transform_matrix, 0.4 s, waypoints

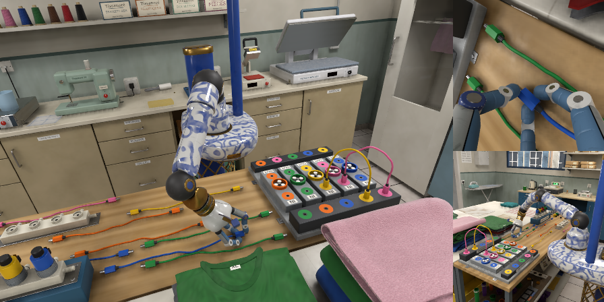R 612 -69 17, 1 56 -83, -1 -83 -56, 20, tips 0 -21 147, 15 8 145, -15 8 145. Base. Camera 1165 -222 612, -85 21 -48, 27 96 -7
matrix: 1.000 -0.014 0.005 0.612 -0.015 -0.831 0.557 -0.069 -0.003 -0.557 -0.831 0.017; gripper: 0.020; thumb: 0.000 -0.021 0.147; index: 0.015 0.008 0.145; middle: -0.015 0.008 0.145
base: 0.000 0.000 0.000

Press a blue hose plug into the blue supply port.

matrix: 1.000 -0.011 0.008 0.613 -0.013 -0.627 0.779 -0.070 -0.004 -0.779 -0.627 0.015; thumb: 0.000 -0.020 0.146; index: 0.014 0.010 0.146; middle: -0.014 0.008 0.146
